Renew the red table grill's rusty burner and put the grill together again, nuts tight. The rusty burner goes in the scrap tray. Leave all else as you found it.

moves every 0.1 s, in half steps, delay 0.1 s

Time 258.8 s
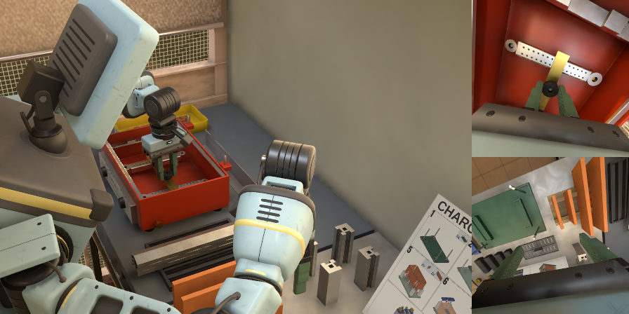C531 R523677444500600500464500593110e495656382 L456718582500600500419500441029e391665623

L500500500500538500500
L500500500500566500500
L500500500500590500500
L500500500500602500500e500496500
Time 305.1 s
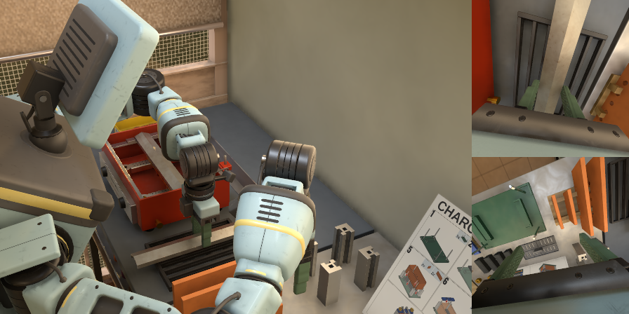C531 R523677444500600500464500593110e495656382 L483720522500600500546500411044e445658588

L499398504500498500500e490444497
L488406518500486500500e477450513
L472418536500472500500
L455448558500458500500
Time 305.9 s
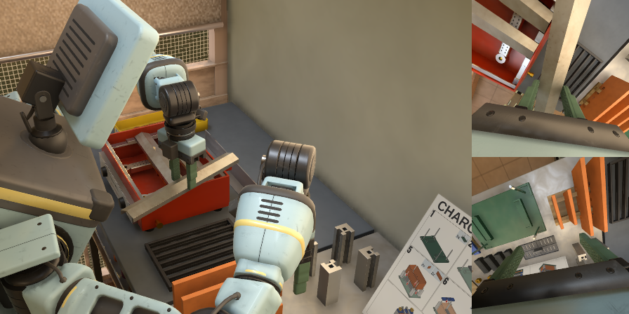C531 R523677444500600500464500593110e495656382 L471692538501600500577499437044e429642602

L438500581500440502500
L440500582500440502500
L440500582500440500500e395510548
L438498581500440500500
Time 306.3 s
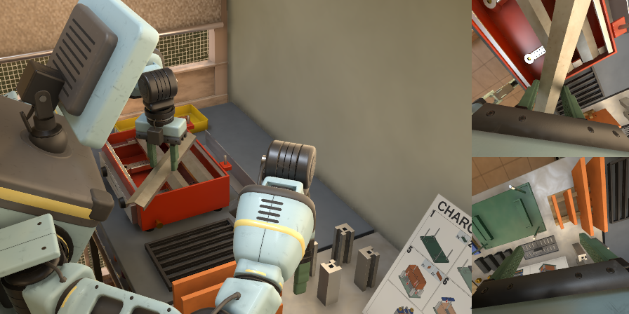C531 R523677444500600500464500593110e495656382 L457692555501600500597499477044e409644615

L438498581500442500500
L440500580500442502500
L444504578500442502500
L454526562500454502500
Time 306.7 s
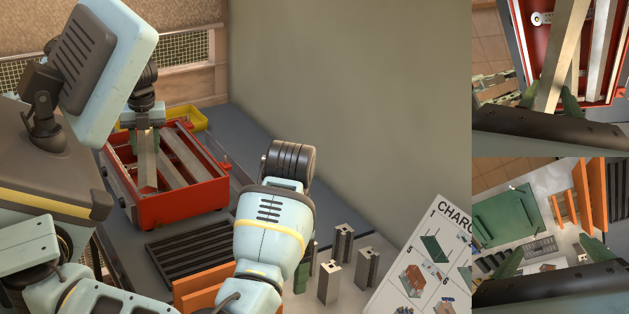C531 R523677444500600500464500593110e495656382 L444692573501600500598499521044e386649622

L467550545500468500500
L483558522500484500500
L495554507
L500544500
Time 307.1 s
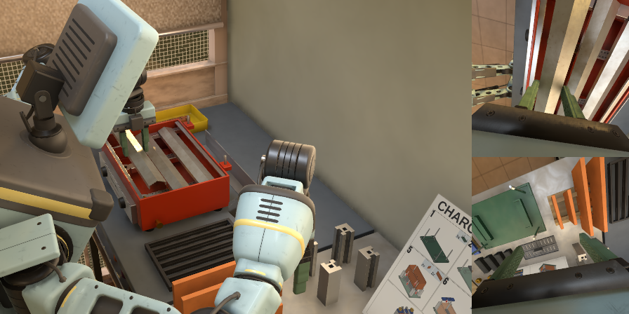C531 R523677444500600500464500593110e495656382 L436701583501600499589500546044e372657624

L502532498
L500516500
hold
L500498500
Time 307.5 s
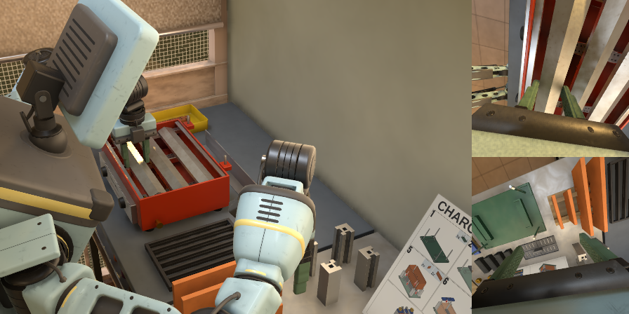C531 R523677444500600500464500593110e495656382 L436709583500600500589500546044e371659624

hold
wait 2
L496506499e500496498
L494512497e498498498
L496516497
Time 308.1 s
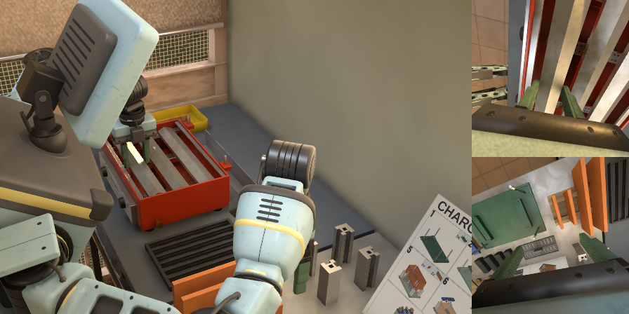C531 R523677444500600500464500593110e495655382 L436709583500600500589500546044e371659624

L498516498500498500500
L500508500
hold
L500500500500500500500
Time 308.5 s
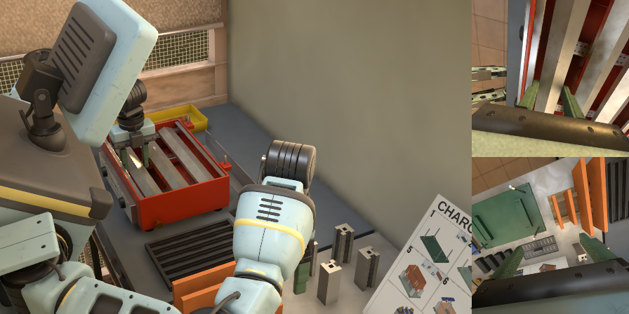C531 R523677444500600500464500593110e495655382 L435712582500600500589500546044e371659624

hold
L500502500500500500510
L502502500500500500507
L502502500
hold
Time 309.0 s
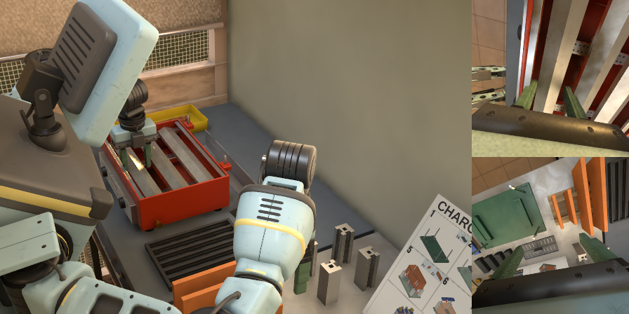C531 R524677444500600500464500593110e495655382 L436712583500600500589500546050e371659624

hold
hold
L500484500
L502466500
L509448493500506500500
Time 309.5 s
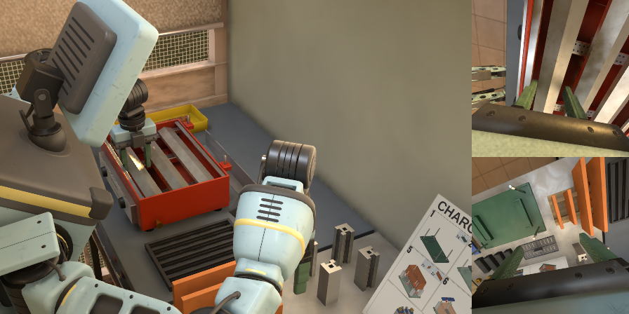C531 R523677444500600500464500593110e495655382 L436711583500600500589500546050e371659624

L520442479500516500519
L537460455500534500500e564462496
L552484433500550500500
L560498420500558500500
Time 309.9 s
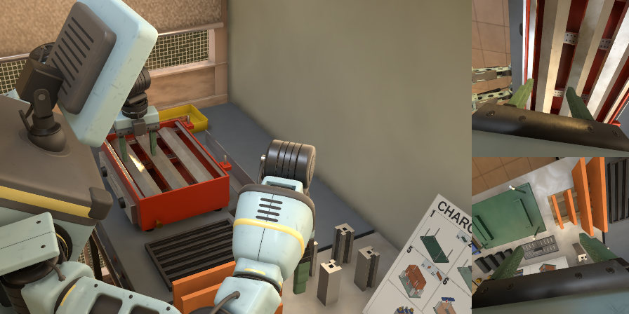C531 R523677444500600500464500593110e495655382 L440701578500600500594500534070e379654623

L562502415500562500500
L562502417500562500500e610476466
L562500417500560500500e607476456
L562498415500560498500e602486450
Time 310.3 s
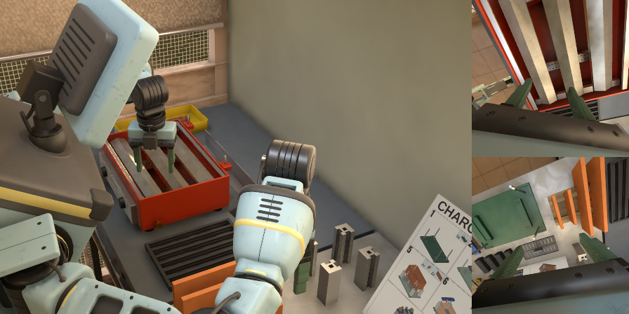C531 R523677444500600500464500593110e495656382 L454701560500600501600500490070e404648618

L562500415500562498500e598492445
L562500417500560498500e591496440
L562502417500560500500e586498434
L562502417500560500500e580502431
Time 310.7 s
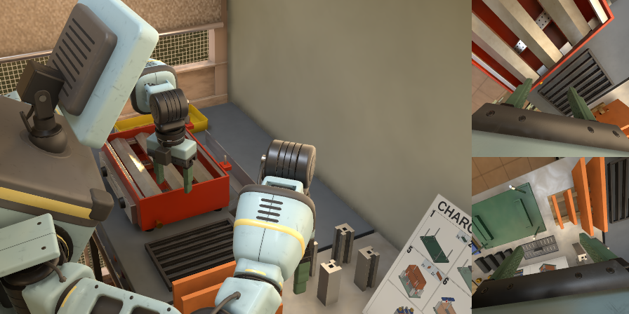C531 R523677444500600500464500593110e495656382 L467701542501600501585500447070e425645606

L560506420500560498500e572506430
L551530429498552498500e560520438
L541552444498540498500
L522556471500522498500
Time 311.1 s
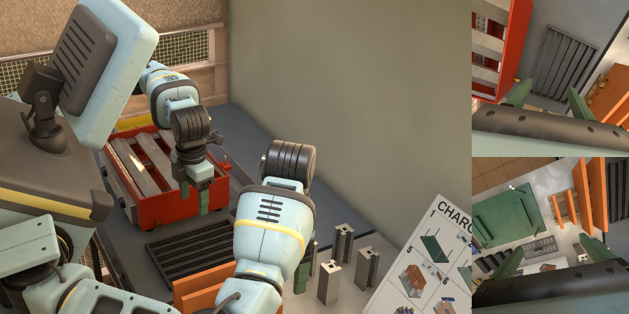C531 R523677444500600500464500593110e495656382 L480703525501600500555500417070e441647591

L509544491500508498500
L502522500
L500508500500500500500
hold
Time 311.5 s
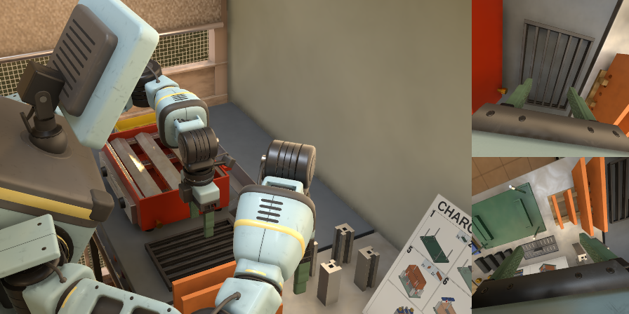C531 R523677444500600500464500593110e495656382 L483713521501600500546500411070e445653588

hold
hold
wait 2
L498510500
L498526500
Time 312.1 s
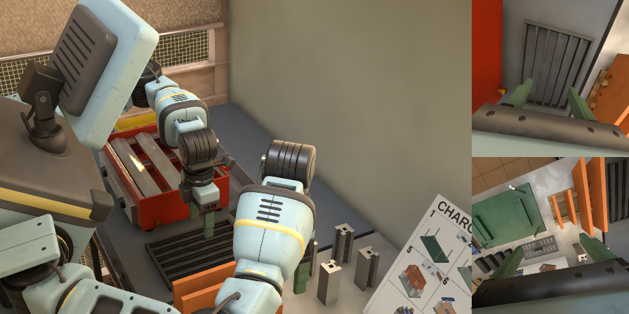C531 R523677444500600500464500593110e495656382 L483713521501600500547500411070e445653588

L500550500
L500564500
L498562500e502528502
L498550500e502520500
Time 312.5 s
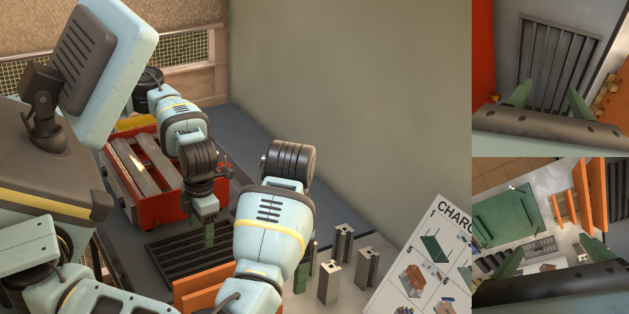C531 R523677444500600500464500593110e495656382 L483722521501600501547500411070e446658588

L500536500
L500526500
L500512500
L500504500
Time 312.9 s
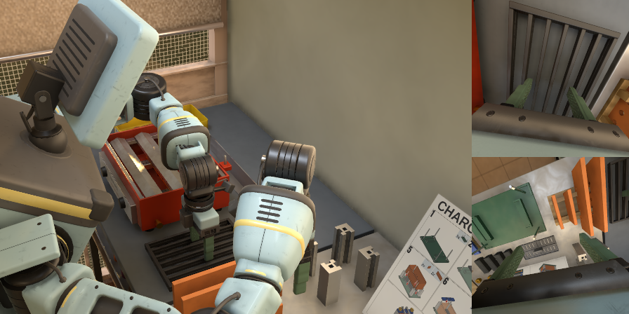C531 R523677444500600500464500593110e495656382 L483731521501600501547500411070e446662587

hold
L500500500498500500460
L500500500498500500460
L500500500500500500460
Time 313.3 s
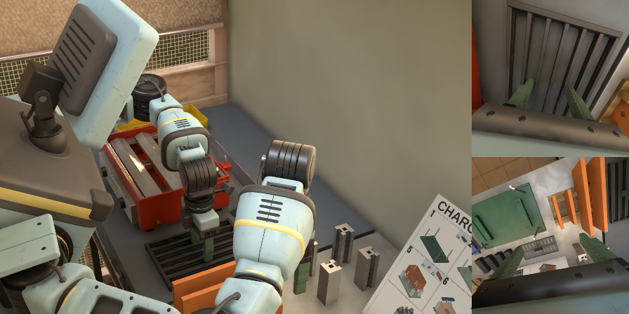C531 R523677444500600500464500593110e495656382 L483731521501600500547499411060e446662588

L500500500500500500490
L500500500500500500490
L500500500500500500490
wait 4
L500482500
L500458500
L502426500
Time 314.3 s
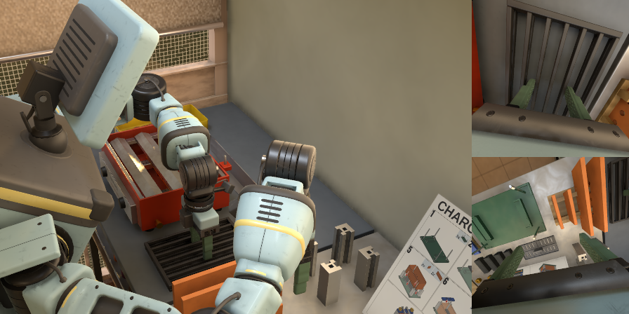C531 R524677444500600500464500593110e495656382 L483729521501600500547499412059e446662588

L500402500e494442499
L500392500
L500392502
L495400511502500500500
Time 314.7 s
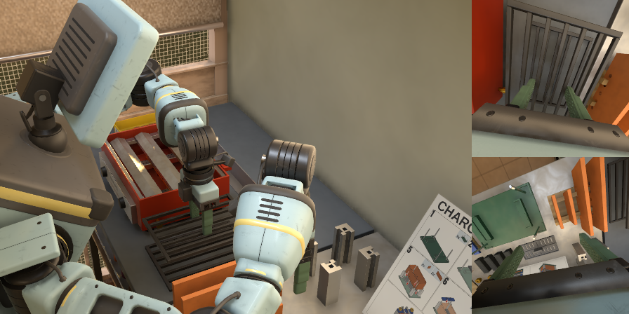C531 R523677444500600500464500593110e495655382 L483709521501600500547499411059e444652588

L489406528
L475432556e454468546
L460462584e436484567
L454484599e425502576
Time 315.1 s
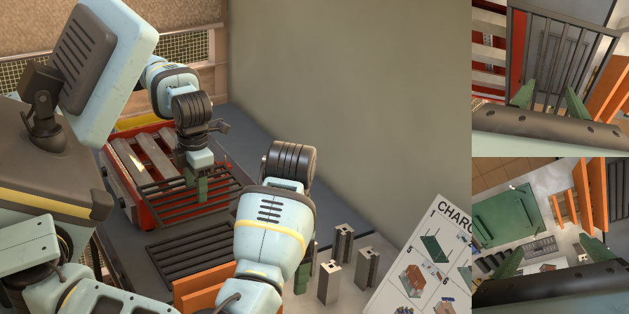C531 R524678444500600500464500593110e495656382 L479693530501600500546500411059e439644593

L453494603e419512575
L455498603e414516570
L455496601e409518564
L453496601e405516557
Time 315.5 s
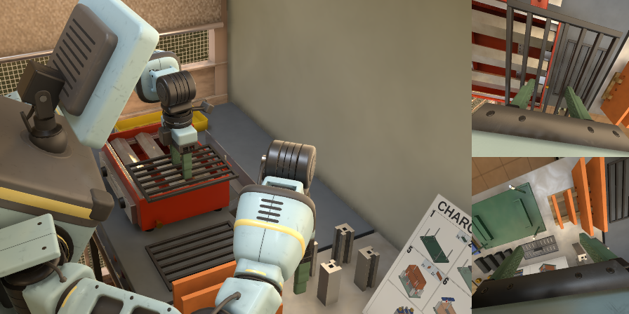C531 R523677444500600500464500593110e495656382 L469692552501600500546499411059e421646609

L453496603e403520549
L455498603e400518541
L455498603e401520533
L455496603e406522524
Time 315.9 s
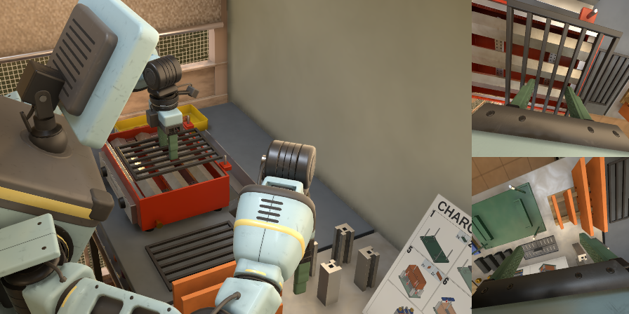C531 R523677444500600500464500593110e495656382 L458692574501600500546499411059e401650619

L455494601e410522518
L455494601e413520511
L457498600e422522506
L461512590e432524503
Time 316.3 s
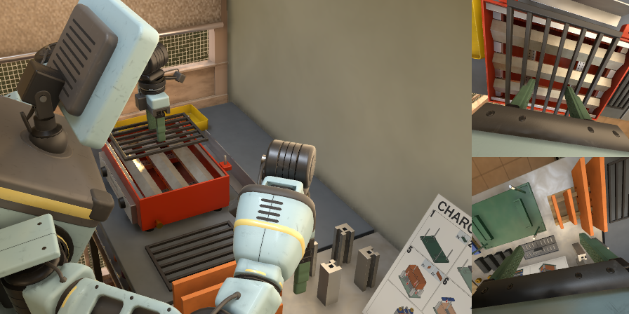C531 R523677444500600500464500593110e495656382 L448692596501600500546499411059e380655623

L469528573e445520499
L481538543
L494536515
L500522498
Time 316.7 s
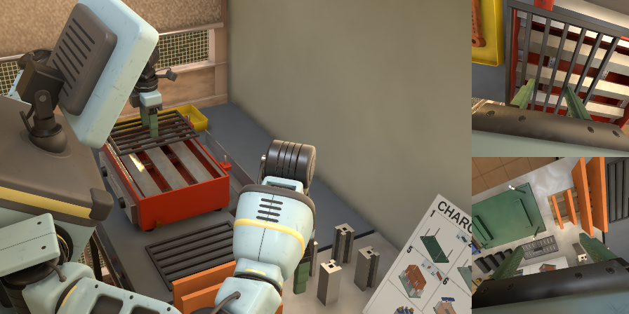C531 R523677445500600500464500593110e495656382 L442699609501600500547500411059e368660624

hold
hold
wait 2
L502504500498500500500
L502512500
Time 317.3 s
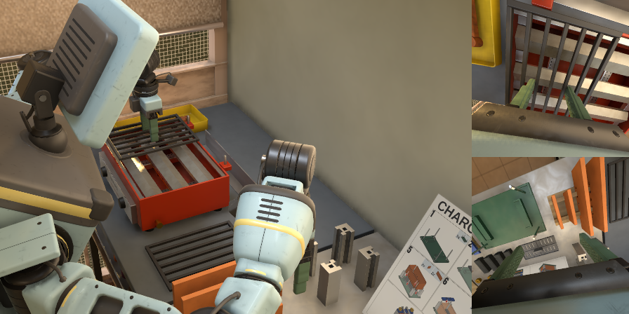C531 R523677444500600500464500593110e495656382 L442702609501600500547500412059e368660624

L502514500
L500512500
L498508502
L497506504
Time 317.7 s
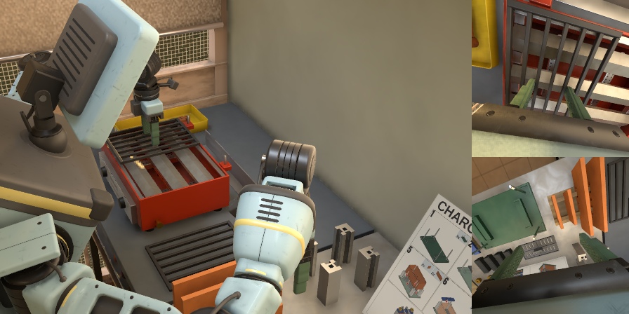C531 R523677444500600500464500593110e495656382 L443705609501600499547499411059e368661624

L497504504
L496502502499500504500
hold
hold
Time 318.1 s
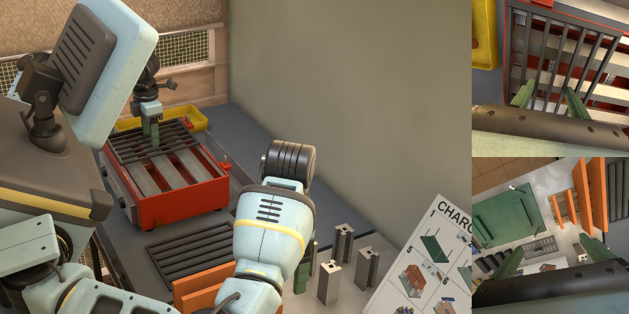C531 R523677444500600500464500593110e495656382 L442706610502600500546499411059e367662623

L496502499
hold
L496502499
hold
L500496500
hold
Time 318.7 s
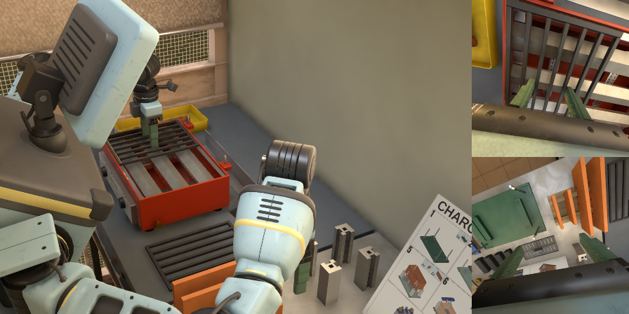C531 R523677444500600500464500593110e495656382 L442706609500600499546499411059e367662623

L500500500502500500510
hold
hold
hold
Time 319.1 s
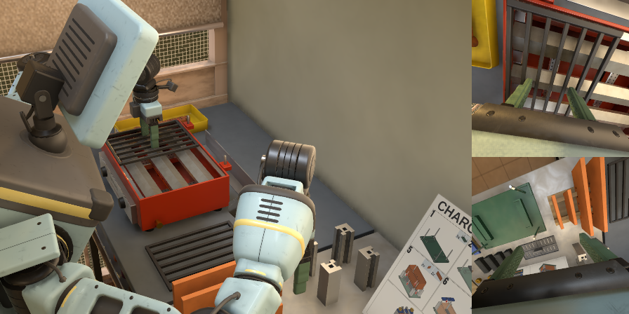C531 R523677444500600500464500593110e495656382 L442706609500600500546500411069e367662623

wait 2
L500482500
L501464496
L513460474
L524466449
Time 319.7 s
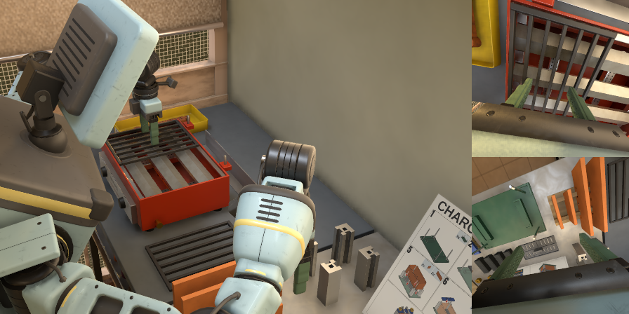C531 R523677444500600500464500593110e495656382 L442703609500600500546500411069e367661624

L534480423e559478500
L542496406e572476499
L545502399e582480495
L545504397e588482491
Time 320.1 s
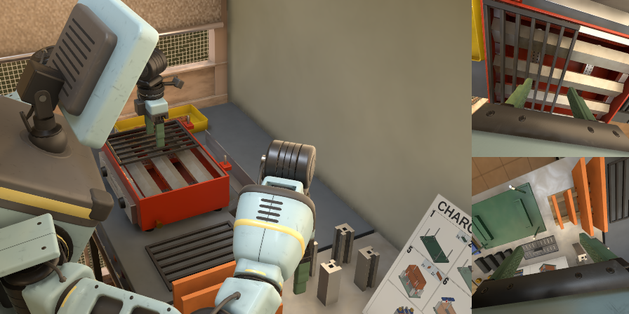C531 R523677444500600500464500593110e495656382 L449698594500600500546500411069e379657624

L545504399e591480484
L545504399498500500500e598484475
L545504399e597484469
L545504399e596482461
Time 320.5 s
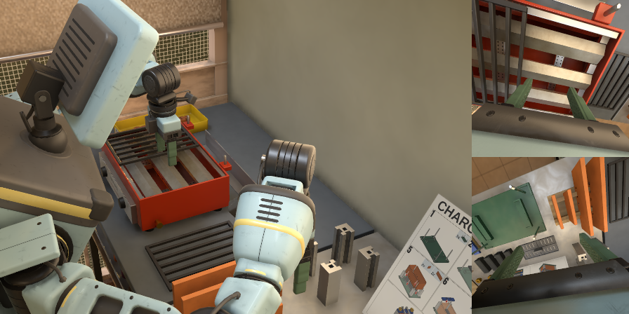C531 R523677444500600500464500593110e495656382 L459699572500600500546500411069e400653620

L545502399
L545502399
L545504399
L546504401e586490432
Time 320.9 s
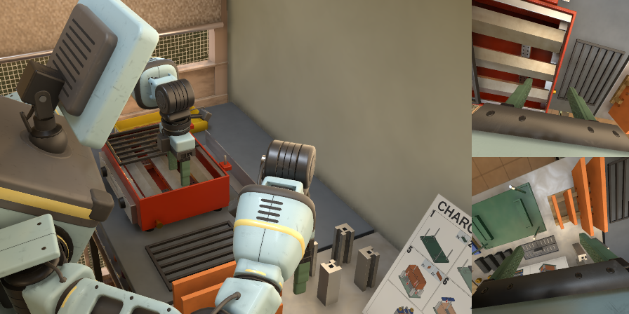C531 R523677444500600500464500593110e495656382 L469699551500600500546500411069e421650610

L546506401e579488427
L544514404e575494422
L536540421e560516436
L527564440e543530456
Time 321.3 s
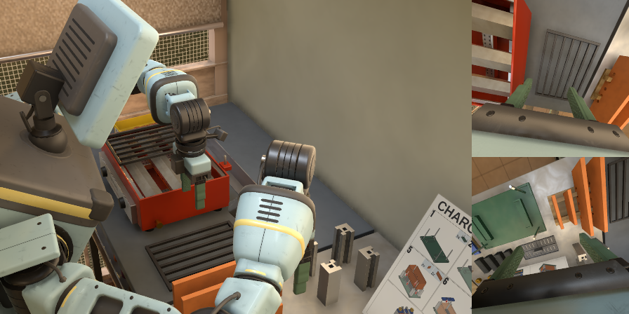C531 R523677444500600500464500593110e495656382 L479701529500600500546500411069e438648595

L514566470e525532477
L505548491
L500526500
hold
